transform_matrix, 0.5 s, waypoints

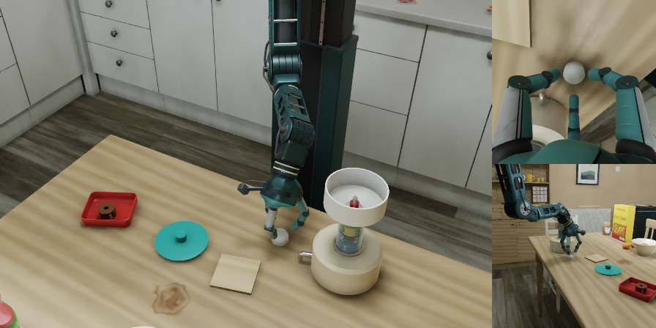R 408 203 53, 0 0 -100, -100 -7 0, 52, tips 0 -34 153, 30 17 152, -30 17 153. Camera 1231 670 1009, -64 -44 -63, -56 83 -1
matrix: 0.069 -0.998 0.003 0.408 -0.998 -0.069 -0.002 0.203 0.002 -0.003 -1.000 0.053; gripper: 0.052; thumb: 0.000 -0.034 0.153; index: 0.030 0.017 0.152; middle: -0.030 0.017 0.153

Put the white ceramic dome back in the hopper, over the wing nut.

matrix: 0.068 -0.998 0.003 0.408 -0.998 -0.068 -0.002 0.203 0.002 -0.003 -1.000 0.018; middle: -0.029 0.017 0.153
